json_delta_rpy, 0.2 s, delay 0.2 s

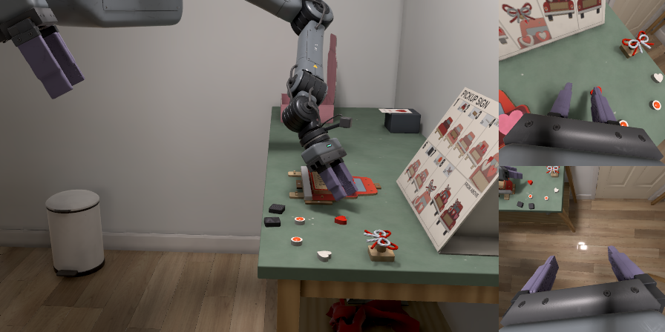R 353 -400 361, 32 30 -90, 70 -71 1, 94. L 506 191 58, 63 -8 -77, -12 -99 0, 37. Camera 953 -817 456, -55 78 -30, 82 58 0

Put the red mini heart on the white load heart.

{"left": {"position": {"x": 3.6, "y": -8.1, "z": -5.5}}}
